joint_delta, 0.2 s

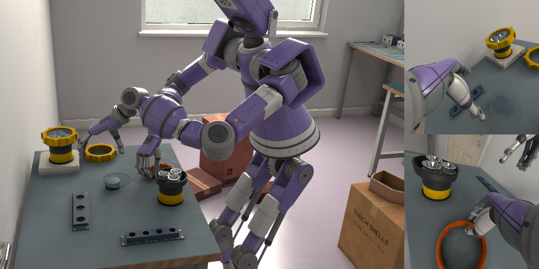R joints 47 48 -60 119 30 -49 41, 400 -69 22, -5 20 -98, 88 48 5, 20, tips 15 29 125, 21 64 126, 4 64 125, -13 65 122. L joints 79 16 -57 87 37 -74 34, 588 -29 162, 1 -6 -100, -92 38 -3, 96, tips 15 15 121, 21 -108 123, 4 -109 124, -13 -109 120. Torso joints 465. Base. Camera 880 1245 794, -42 -82 -40, -90 43 6

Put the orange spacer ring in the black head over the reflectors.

R497498499494498506498489t500506500i500495500m500495500r500495500 Lt500500500i500500500m500500499r500500500
